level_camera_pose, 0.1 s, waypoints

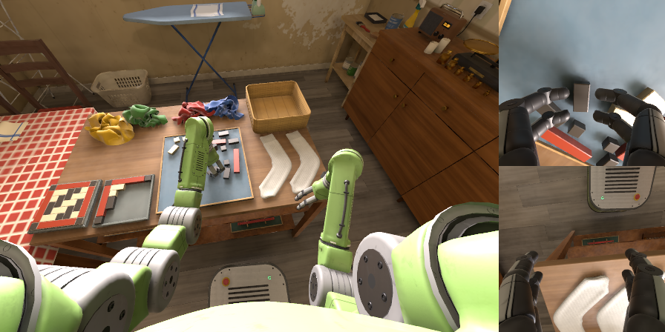R 259 671 277, 0 100 0, -100 0 -8, 126, tips 18 -74 147, 18 74 147, -18 74 147, -18 -74 147. L -168 706 445, 0 100 0, -70 0 71, 33, tips 18 25 130, 18 -25 131, -18 -25 131, -18 25 131. Base. Camera 741, 0 84 55, 100 0 0
R565668319500600500400500492126t500500500i500500500m500500500r500500500 L458676361500600500430500571033t500500500i500500500m500500500r500500500 B500500500

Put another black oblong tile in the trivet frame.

R565667319500600500400500492126 L459677361500600500431500572034
